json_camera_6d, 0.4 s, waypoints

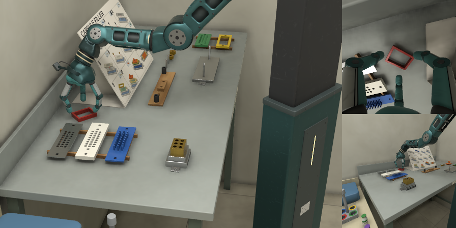R -291 -31 1881, -3 85 52, 81 -29 51, 76, tips 0 -47 153, 40 23 152, -40 23 153. Base. Camera 930, 0 -87 -48
{"arm": {"position": [-0.291, -0.031, 1.881], "rotation": [-0.584, -0.440, 0.683, 0.812, -0.286, 0.510], "gripper": 0.076, "thumb": [0.000, -0.047, 0.153], "index": [0.040, 0.023, 0.152], "middle": [-0.040, 0.023, 0.153]}, "base": [0.000, 0.000, 0.000]}

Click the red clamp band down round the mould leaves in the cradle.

{"arm": {"position": [-0.292, -0.021, 1.886], "rotation": [-0.585, -0.441, 0.680, 0.810, -0.285, 0.512], "gripper": 0.076, "thumb": [0.000, -0.047, 0.153], "index": [0.039, 0.023, 0.152], "middle": [-0.040, 0.023, 0.153]}, "base": [0.000, 0.000, 0.000]}
